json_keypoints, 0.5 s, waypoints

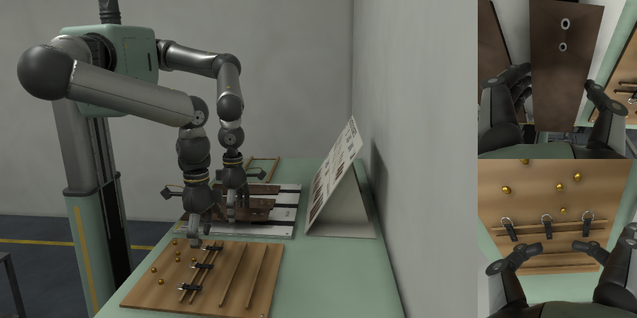R 431 -386 71, 0 0 -100, 1 100 0, 43, tips 0 -31 129, 23 101 131, 0 29 131, -23 102 129. L 457 -145 38, -1 0 -100, -1 -100 0, 85, tips 0 54 145, 23 -47 147, 0 -48 147, -23 -50 147. Base. Camera 718 -1165 505, -22 94 -28, 98 21 -6
{"right": {"points": [430.4, -385.8, 191.0, 430.6, -416.8, 71.0, 431.2, -354.2, 71.1], "thumb": [0.0, -31.2, 129.1], "index": [23.0, 100.9, 130.8], "middle": [0.0, 29.1, 131.0], "ring": [-23.0, 102.5, 129.4]}, "left": {"points": [457.9, -145.8, 158.2, 456.6, -197.9, 38.0, 457.4, -93.1, 38.3], "thumb": [0.0, 54.1, 145.2], "index": [23.0, -47.3, 146.8], "middle": [0.0, -48.5, 146.8], "ring": [-23.0, -49.8, 146.6]}, "base": [0.0, 0.0, 0.000]}

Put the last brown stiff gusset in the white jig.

{"right": {"points": [430.0, -386.8, 190.7, 430.2, -417.7, 70.6, 430.9, -355.4, 70.8], "thumb": [0.0, -31.0, 129.3], "index": [23.0, 103.2, 128.5], "middle": [0.0, 29.2, 130.9], "ring": [-23.0, 102.5, 129.6]}, "left": {"points": [458.5, -144.7, 155.0, 455.6, -189.7, 35.1, 457.0, -99.9, 35.0], "thumb": [0.0, 44.7, 145.9], "index": [23.0, -43.5, 146.8], "middle": [0.0, -42.5, 146.8], "ring": [-23.0, -43.8, 146.6]}, "base": [0.1, 0.0, 0.000]}
